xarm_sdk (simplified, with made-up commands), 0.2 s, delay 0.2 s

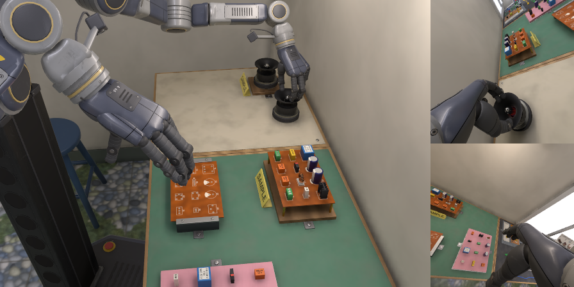R 356 -263 377, 0 0 -100, 100 0 0, 96, tips 15 -12 123, 21 106 124, 4 106 125, -13 107 122, -28 104 102. L 533 427 91, 0 0 -100, -65 76 0, 46, tips 16 -17 124, 24 -78 125, 6 -78 125, -10 -40 66, -21 -39 60. Base. Camera 555 -681 777, -18 75 -63, 98 21 -2
right.set_servo_cartesian([355.9, -262.7, 376.8, -179.9, 0.0, 90.0])
right.set_gripper_position(850)
right.move_thumb(14.9, -12.1, 123.1)
right.move_index(21.1, 105.7, 124.2)
right.move_middle(3.9, 106.3, 125.3)
right.move_ring(-12.5, 106.7, 121.6)
right.move_little(-28.2, 104.4, 102.2)
left.set_servo_cartesian([533.1, 427.4, 91.2, 179.7, 0.0, -139.7])
left.set_gripper_position(406)
left.move_thumb(15.6, -17.2, 124.0)
left.move_index(24.0, -78.4, 124.9)
left.move_middle(6.2, -77.7, 125.1)
left.move_ring(-10.2, -40.0, 66.1)
left.move_little(-21.5, -39.1, 59.5)
base.move(0.0, 0.0, 0.0)

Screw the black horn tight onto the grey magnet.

right.set_servo_cartesian([356.5, -262.3, 376.7, -179.9, 0.1, 90.0])
left.set_servo_cartesian([532.6, 427.1, 87.6, 179.6, 0.0, -156.1])
left.set_gripper_position(484)
left.move_thumb(13.2, -10.2, 124.9)
left.move_index(24.5, -80.8, 125.0)
left.move_middle(6.2, -79.8, 125.8)
left.move_ring(-10.2, -40.0, 66.2)
left.move_little(-21.2, -39.1, 59.7)
base.move(-0.2, 0.0, 0.0)
